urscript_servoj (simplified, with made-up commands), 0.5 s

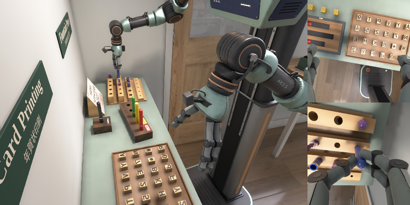R joints -3 48 80 43 -77 82, 397 -562 120, 3 -10 -99, 3 -99 10, 2, tips 0 -10 144, 12 9 146, -12 9 146. L joints -11 14 136 12 -103 101, 401 265 269, 37 0 -93, 0 -100 0, 126, tips 0 75 145, 12 -74 147, -12 -74 147. Torso joints 914. Base. Camera 617 559 625, -31 -77 -56, -93 38 0
right: servoj([-0.0550, 0.8366, 1.3897, 0.7562, -1.3525, 1.4264])
right: rq_move(250)
right: set_thumb([0.000, -0.010, 0.144])
right: set_index([0.012, 0.009, 0.146])
right: set_middle([-0.012, 0.009, 0.146])
left: servoj([-0.1877, 0.2499, 2.3813, 0.2179, -1.7927, 1.7546])
left: rq_move(0)
left: set_thumb([0.000, 0.075, 0.145])
left: set_index([0.012, -0.074, 0.147])
left: set_middle([-0.012, -0.074, 0.147])
set_torso([0.914])
set_base([0.000, 0.000, 0.0000])

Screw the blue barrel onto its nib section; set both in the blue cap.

right: servoj([0.1002, 0.7617, 1.2299, 0.6899, -1.4901, 2.5438])
right: rq_move(255)
right: set_thumb([0.000, 0.006, 0.136])
right: set_index([0.012, -0.005, 0.139])
right: set_middle([-0.012, -0.004, 0.140])
left: servoj([-0.1847, 0.2416, 2.3809, 0.2109, -1.7971, 1.7482])
set_base([0.000, 0.000, 0.0001])
